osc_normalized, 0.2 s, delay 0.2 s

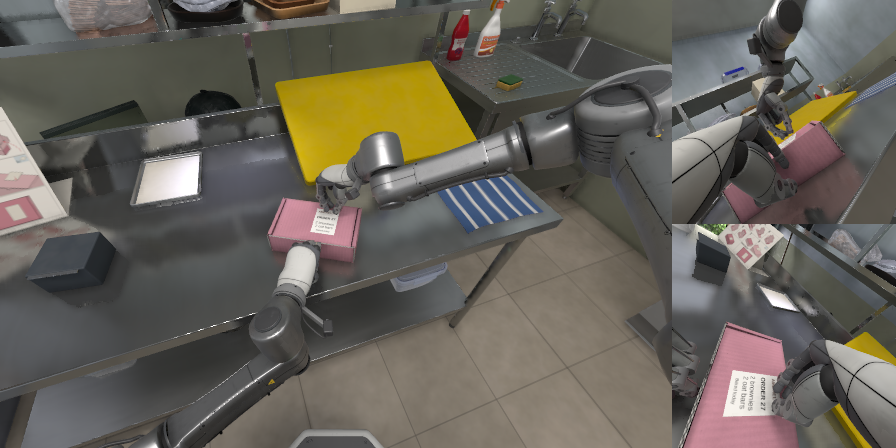R 664 11 937, 1 2 -100, 62 78 2, 7, tips 17 39 134, 26 62 136, 7 61 136, -11 43 72. L 539 48 889, 66 -12 -74, -73 13 -67, 8, tips 16 -33 135, 17 -68 136, 7 -47 81, -11 -43 72. Base. Head 0 49. Camera 134 0 1479, 66 0 -75, 0 -100 0

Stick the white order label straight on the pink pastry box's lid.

[-0.016, 0.006, -0.038, 0.005, -0.005, 0.000, 0.91, 0.000, 0.000, 0.000, 0.000, 0.000, 0.000, 0.000, 0.000, 0.000, 0.000, 0.000, 0.000, 0.000, 0.000, 0.000, 0.000, 0.000, 0.000, 0.85, 0.000, 0.000, 0.000, 0.000, 0.000, 0.000, 0.000, 0.000, 0.000, 0.000, 0.000, 0.000, 0.000, 0.000, 0.000, 0.000, 0.000]
